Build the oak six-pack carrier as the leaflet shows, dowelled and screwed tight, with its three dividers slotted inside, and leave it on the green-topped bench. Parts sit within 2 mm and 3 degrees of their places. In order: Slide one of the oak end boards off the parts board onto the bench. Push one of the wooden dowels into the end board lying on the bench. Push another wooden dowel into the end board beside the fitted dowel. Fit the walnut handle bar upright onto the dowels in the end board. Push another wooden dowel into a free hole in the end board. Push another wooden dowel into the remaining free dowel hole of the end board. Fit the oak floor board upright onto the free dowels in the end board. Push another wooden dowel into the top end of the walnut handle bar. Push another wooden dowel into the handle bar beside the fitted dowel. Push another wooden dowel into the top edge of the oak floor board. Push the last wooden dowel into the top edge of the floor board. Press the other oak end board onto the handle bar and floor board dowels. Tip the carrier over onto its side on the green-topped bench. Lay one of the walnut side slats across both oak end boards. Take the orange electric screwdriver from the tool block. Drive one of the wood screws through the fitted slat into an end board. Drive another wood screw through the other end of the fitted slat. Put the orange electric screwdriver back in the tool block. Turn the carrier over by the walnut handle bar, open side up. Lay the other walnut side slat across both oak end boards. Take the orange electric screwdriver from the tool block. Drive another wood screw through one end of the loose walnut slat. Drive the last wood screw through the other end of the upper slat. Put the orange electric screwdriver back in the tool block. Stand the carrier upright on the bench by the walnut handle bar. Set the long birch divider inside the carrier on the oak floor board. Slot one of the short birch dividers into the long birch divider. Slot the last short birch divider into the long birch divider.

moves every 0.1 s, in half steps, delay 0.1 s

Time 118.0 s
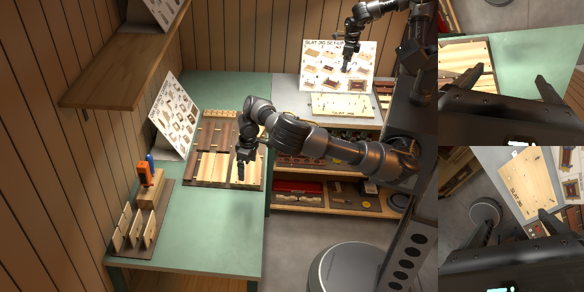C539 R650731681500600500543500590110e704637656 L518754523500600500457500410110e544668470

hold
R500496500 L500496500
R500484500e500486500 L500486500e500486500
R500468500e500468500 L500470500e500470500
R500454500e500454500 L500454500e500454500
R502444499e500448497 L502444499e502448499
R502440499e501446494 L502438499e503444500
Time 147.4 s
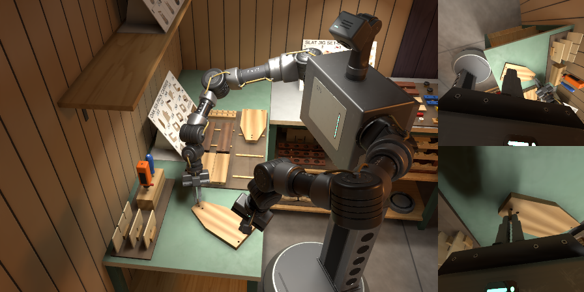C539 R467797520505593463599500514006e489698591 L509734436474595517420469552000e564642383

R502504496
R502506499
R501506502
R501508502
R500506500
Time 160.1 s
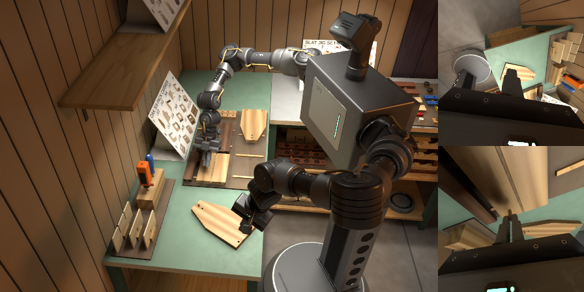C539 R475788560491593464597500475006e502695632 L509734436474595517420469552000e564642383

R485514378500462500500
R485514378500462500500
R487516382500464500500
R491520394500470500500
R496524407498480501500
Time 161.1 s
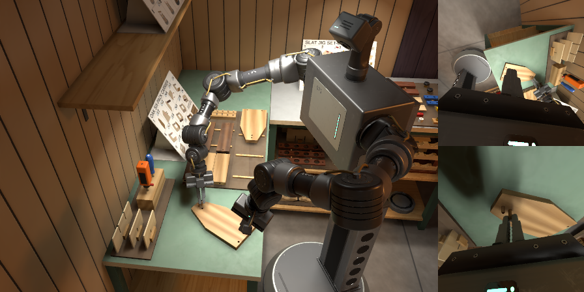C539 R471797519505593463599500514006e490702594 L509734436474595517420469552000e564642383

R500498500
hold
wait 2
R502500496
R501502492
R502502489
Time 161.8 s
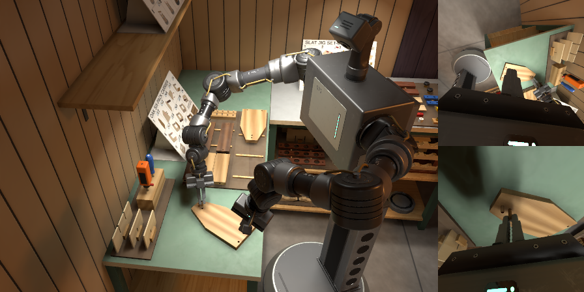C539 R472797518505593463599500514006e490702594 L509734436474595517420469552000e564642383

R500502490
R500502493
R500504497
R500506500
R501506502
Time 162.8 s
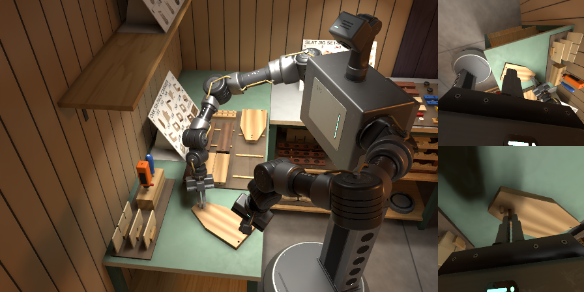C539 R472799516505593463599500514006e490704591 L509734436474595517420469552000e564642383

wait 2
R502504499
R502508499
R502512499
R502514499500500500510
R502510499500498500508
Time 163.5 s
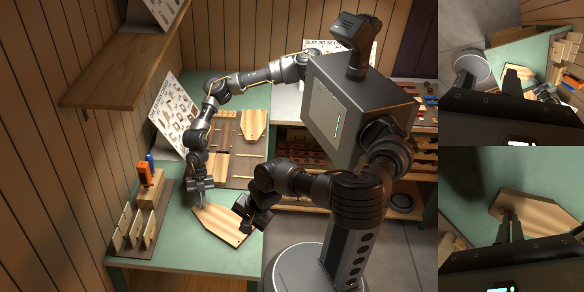C539 R472800516505593463599500514006e491704591 L509734436474595517420469552000e564642383

R501504502
R498494501500500500500
R500494500
R502488499
R502480496
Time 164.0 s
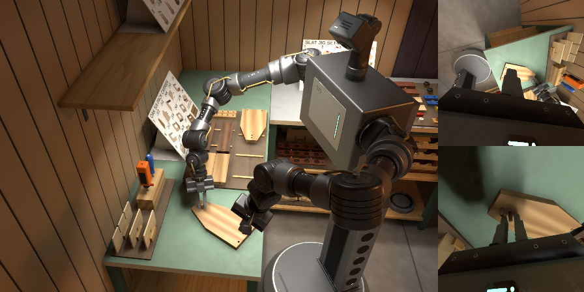C539 R472800516505593463599500514014e491704591 L509734436474595517420469552000e564642383

R499474496
R499476496
R498484497
hold
hold
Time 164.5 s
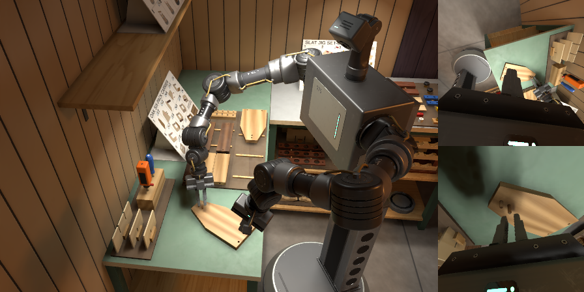C539 R472795515505593463599500514014e490702591 L509734436474595517420469552000e564642383

R503500500500500500486
hold
R500500500
hold
R500502500
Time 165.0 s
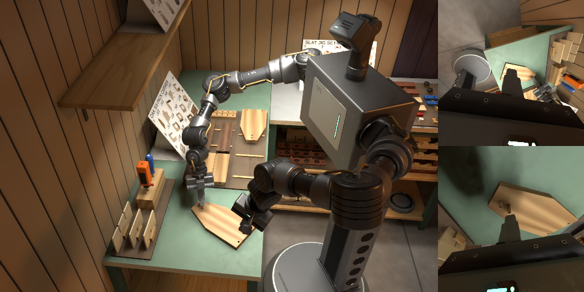C539 R472796515505593463599500514000e490702591 L509734436474595517420469552000e564642383

R500510500
R500518500
R500522500
R502524499
R500532500
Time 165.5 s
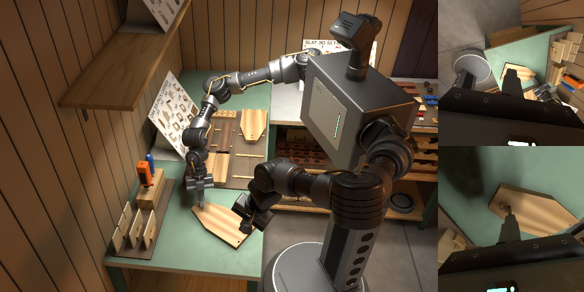C539 R472797515505593463599500514000e490703591 L509734436474595517420469552000e564642383

R500534500
hold
hold
hold
R500520500
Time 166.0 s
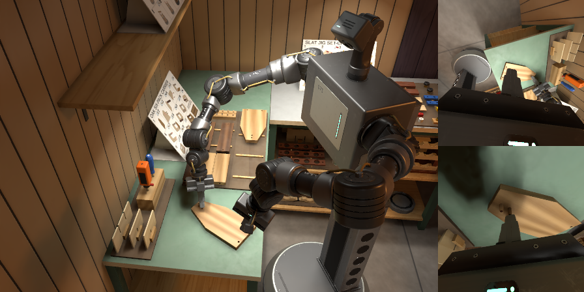C539 R472799515505593462599501514000e490704590 L510734437474595517420469552000e564642383

R500510500
R500500500
R500488500
R500476500
R499464506500500500540
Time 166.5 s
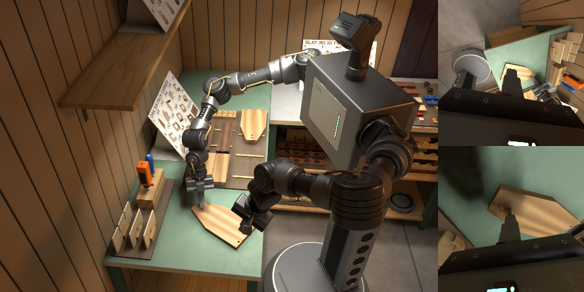C539 R471798515505593463599500514000e490702591 L508734436474595517420469552000e564642383

R497464534507504500540
R491468570517508500540
R483480600527512500536
R479492615532514500500
R478498621532514500500e497466527
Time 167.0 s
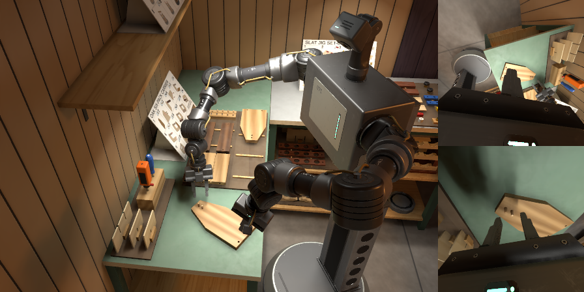C539 R469791529503597474600499508053e489695598 L509734436474595517420469552000e564642383

R479500623532514500500
R480498621532514500500
R482498623533514499500
R480496621532514500500
R479498620532514500500
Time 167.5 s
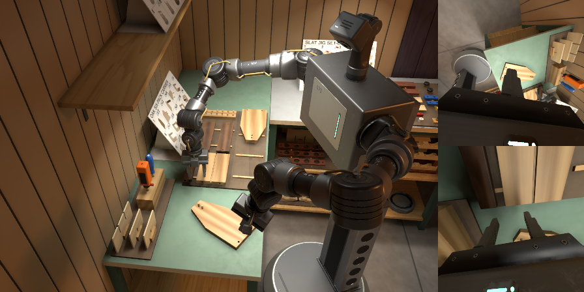C539 R464790558502600500600498496054e489689604 L509734436474595517420469552000e564642383

R479502615530514501500
R479506605527512500500
R479516591517508500500
R479524571510504500500
R481528553
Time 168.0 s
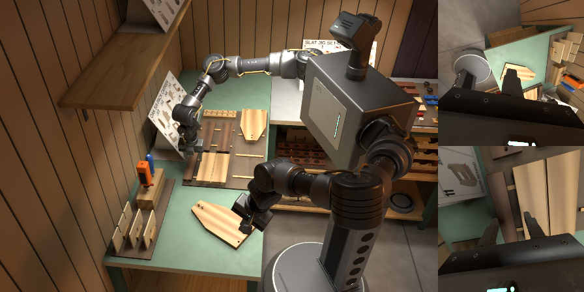C539 R459792584503598519599500486054e490689608 L509734436474595517420469552000e564642383

R484522533
R491512519
hold
hold
hold
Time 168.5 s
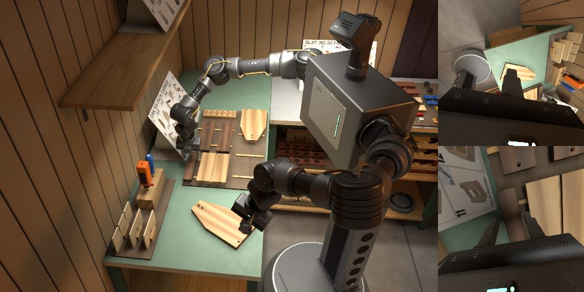C539 R457796590503598520599500486054e490691608 L509734436474595517420469552000e564642383

hold
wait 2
R500504500500500500497
R503508500
R504512502
R502512503
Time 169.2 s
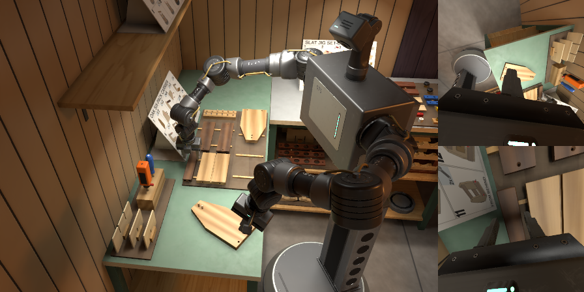C539 R457797590503598520599500486051e490692608 L509734436474595517420469552000e564642383

R501518502
R500526500
R500530500
R500530500
R500518500
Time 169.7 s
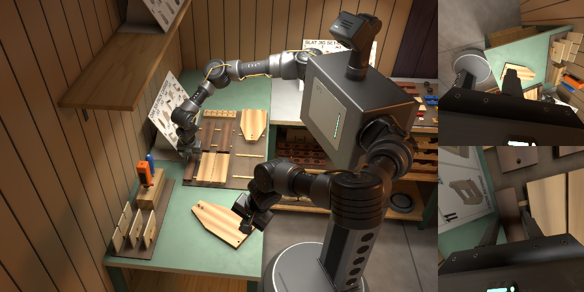C539 R457802590503598520599500486051e491696606 L509734436474595517420469552000e564642383

hold
R500500500
R502500499502500499460
R502500499502500499460
R500500500500500500460
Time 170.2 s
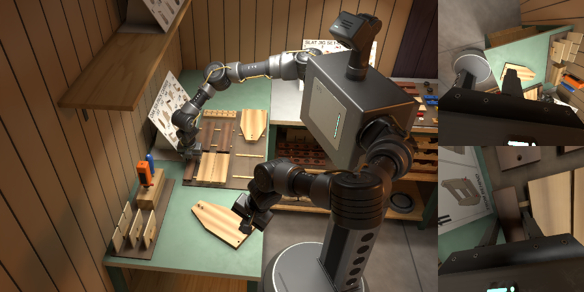C539 R457804590503598521599500486042e491697605 L509734436474595517420469552000e564642383

R498500501500500500490
R500500500500500500490
R500500500500498500490
hold
hold
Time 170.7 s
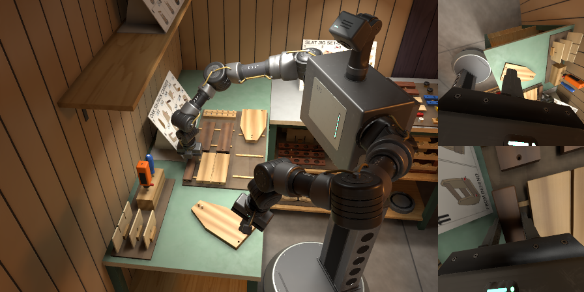C539 R457804590503598521599500486042e491697605 L509734436474595517420469552000e564642383

hold
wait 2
R500484500
R502464499498502501500
R506440488492504503500
R513430476483506507500
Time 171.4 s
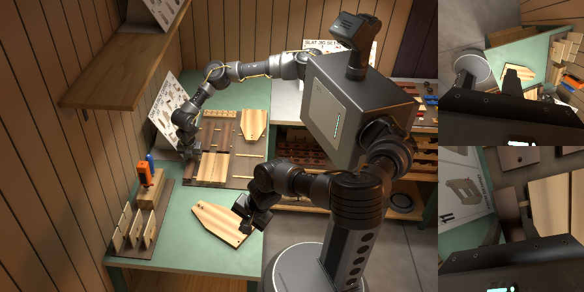C539 R457800590503598520599500486042e491692609 L508734436474595517420469552000e564642383

R520436462474508511500
R524450454466510514500
R525462448462510515500
R525466446462510515500
R524468444460512516500e537496567
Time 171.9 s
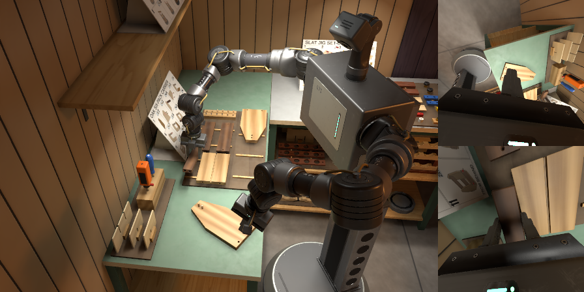C539 R461788581494600500598506479042e496687624 L509734436474595517420469552000e564642383

R526468443460512516500
R524468444460512516500
R523470442461510518500
R519472440461512518500
R518476438460512516500
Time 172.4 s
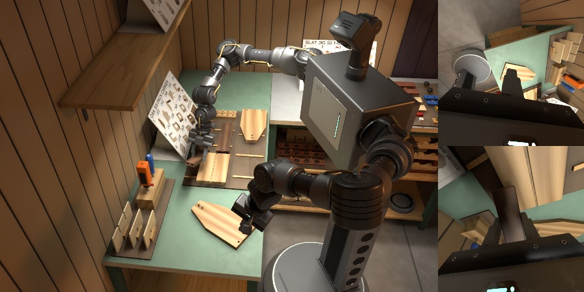C539 R467779566478592468594511467042e507688640 L509734436474595517420469552000e564642383

R516478435460512516500
R513482435461510518500 L498500501
R510486431461510518500 L493500515500502500500
R508490431461510518500 L486500532501504502500
R503492427458512517500 L473502563501506502500
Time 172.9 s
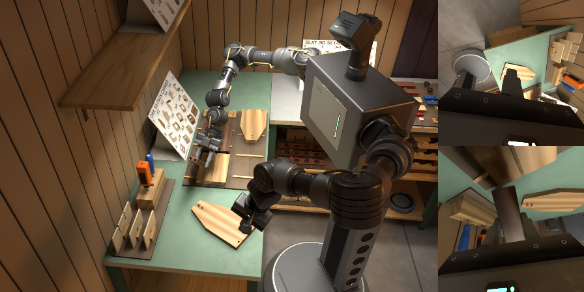C539 R470775551462574444588511454042e513697645 L508734438474595517420469552000e562642385

R500496427459512519500e509564481 L461504586502510503500
R496502425461512518500 L453506607502512503500
R495506423461510518500 L451504611502512503500e424498580
R495506420461512518500 L451504611502512503500e426498586
R496508422461512518500 L452502609502512503500
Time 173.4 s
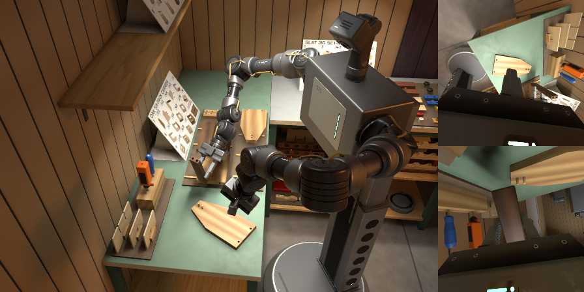C539 R470774533448547429582506444042e515714637 L498735460474594520426467558000e545642401

R497516426463512517500 L452502612502512503500
R497526433467510516500 L454504611502512503500
R499534454478508511500 L451504608502512503500
R499536478487504506500 L454504601502512503500e458512583
R501526494 L466502580502508503500e470506568
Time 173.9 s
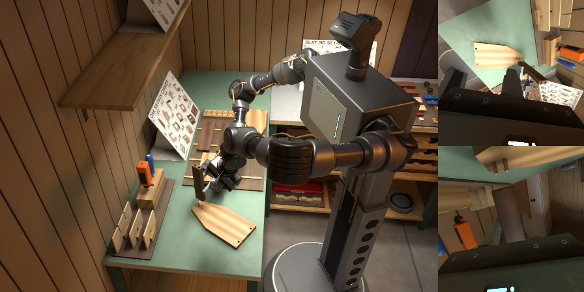C539 R469779519438522425577500436042e519732624 L486736486474593525433464565000e531645423

L479500554502506503500e482504544
L490498527
L497500507
hold
hold
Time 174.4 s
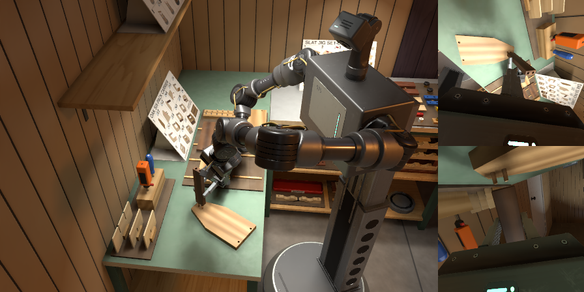C539 R469782518438521425577499436042e519734623 L482736496474593527436463567000e529646429

hold
hold
R497502500501500502500
R495506496503500500500
R495508496
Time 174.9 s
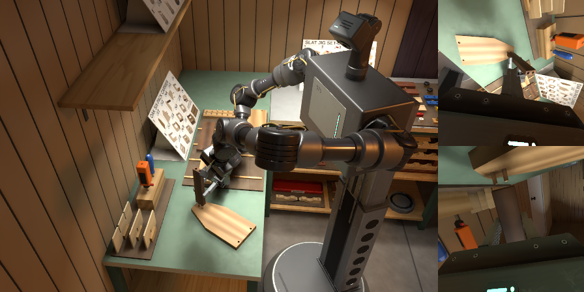C539 R469782518438521425577500436042e519734623 L482736496474593527436463567000e529646428

R497506500
R501506502
R501506502
R502508499
R500506500
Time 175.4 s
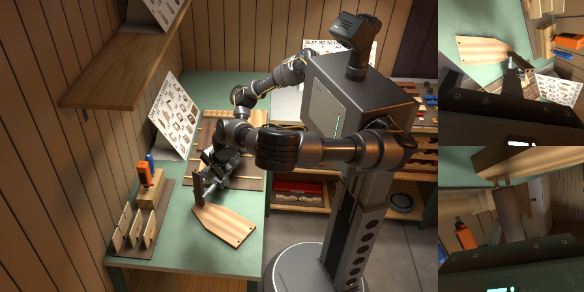C539 R468784518438522425577500436042e519734622 L482736496474593527436463567000e529646428

R502506499
R500504500
hold
hold
hold
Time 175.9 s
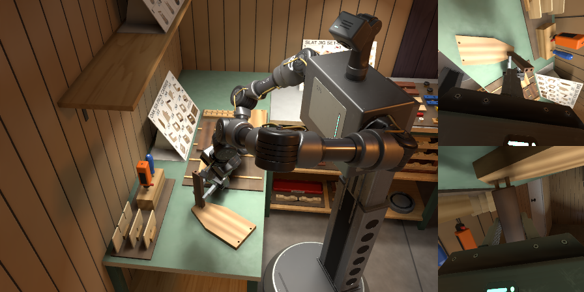C539 R468785518438522425577500437042e520735621 L482736496474593527436463567000e529646428

L500500500
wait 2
R500502500 L494504512
L485510528
R500504500 L469520554
R500506500 L457528574
R500510500 L451536583
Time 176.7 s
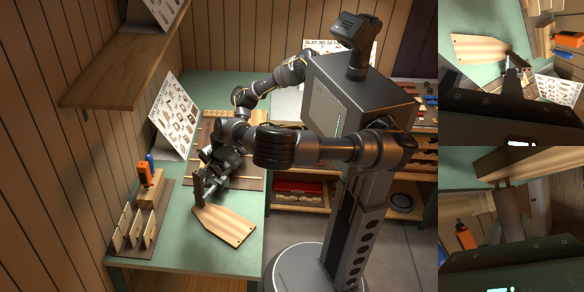C539 R468785518438522425577500437042e520735621 L478739502474593527436463567000e525650438

R500512500 L453540582
R500512500 L461542566
R499514498 L470542548e491532563
L479538529e494528543
R499516498 L485532520
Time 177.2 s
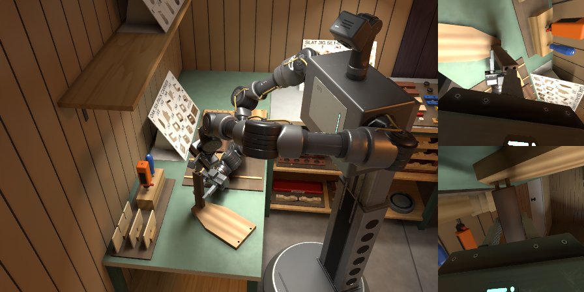C539 R468786518438521424577500437042e520735621 L469748518474593527436463567000e521659455

R499518498 L490526510
R499524498 L492524503
R499526498 L496524498
R502528499 L497530500
R499530498 L496534498
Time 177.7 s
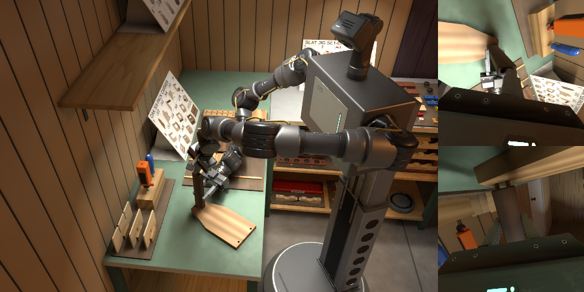C539 R468787518438520424577500437042e521736620 L468752521473592527436462567000e521662457

R499532498 L496540498
R499534498 L496544498
R499534498 L496546498
R499534498 L496548498
R499534498 L496550498
